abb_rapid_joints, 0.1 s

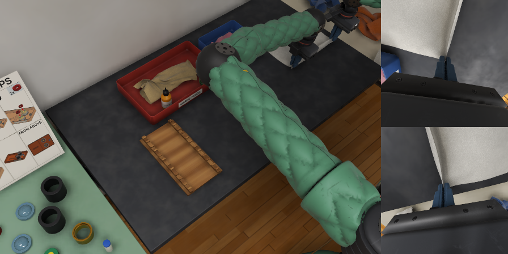R joints 86 75 -99 107 82 -74 -57, 704 -529 29, 10 0 -100, 100 0 10, 3. L joints 93 -2 -106 86 88 -73 -1, 702 -295 30, 10 0 -100, -100 0 -10, 3. Torso joints 677. Base. Camera 106 683 1091, 46 -37 -81, -62 -78 0
T_ROB_R: MoveAbsJ [86.3,75.2,-98.9,107.3,81.6,-73.5,-56.7], vmax, fine, tool0;
T_ROB_R: g_MoveTo 2.8;
T_ROB_L: MoveAbsJ [92.7,-1.9,-106.2,86.0,87.6,-73.4,-1.0], vmax, fine, tool0;
T_ROB_L: g_MoveTo 2.9;
Set_torso [676.5];
Set_base [0.0,0.0,0.0];

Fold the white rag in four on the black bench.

T_ROB_R: MoveAbsJ [86.5,77.6,-99.0,110.7,81.2,-73.9,-55.8], vmax, fine, tool0;
T_ROB_R: g_MoveTo 5.0;
T_ROB_L: MoveAbsJ [93.7,-1.6,-106.6,89.4,87.8,-73.2,1.9], vmax, fine, tool0;
T_ROB_L: g_MoveTo 5.4;
Set_torso [672.8];
Set_base [0.0,-0.1,0.0];
